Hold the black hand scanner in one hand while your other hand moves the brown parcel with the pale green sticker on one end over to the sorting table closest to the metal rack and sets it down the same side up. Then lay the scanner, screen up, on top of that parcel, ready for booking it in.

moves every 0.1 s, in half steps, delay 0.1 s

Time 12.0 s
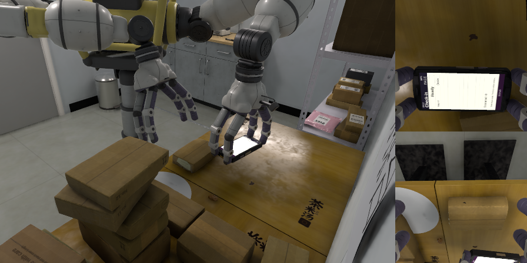C530 R477616457531592476561500579188t529393735i529607735m471607735r471393735e336530450 L540624441502600500426501433159t530594736i529409735m471409735r471594734e603477518

R408476505e417482505 L392502534502480504500
R421480503e431484507 L393508532502482504500e468502449
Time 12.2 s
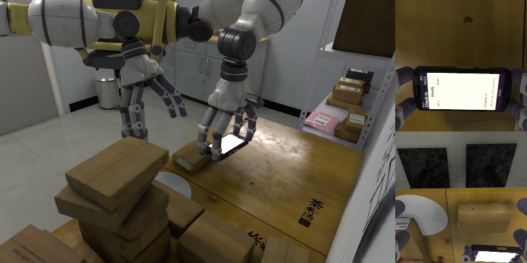C530 R469614458532592476561500579188t529393735i529607735m471607735r471393735e326529450 L532624444502600500431501428159t530594736i529409735m471409735r471594734e596472513

R445486500e452488506 L407516525500488506500e496540449
R465494501 L426528521500494506500e508552451
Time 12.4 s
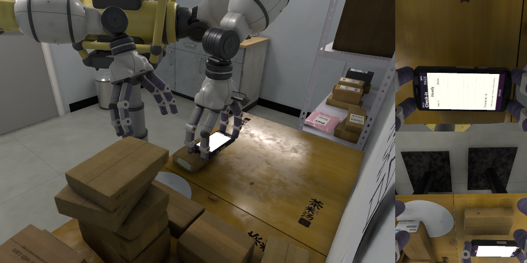C530 R458610458532592476561500579188t529393735i529607735m471607734r471393735e318527450 L518625448502600500437501422159t530594736i529409735m471409735r471594734e590469507

R484498500 L454530513e513552464
R492498501 L469528508e522554474
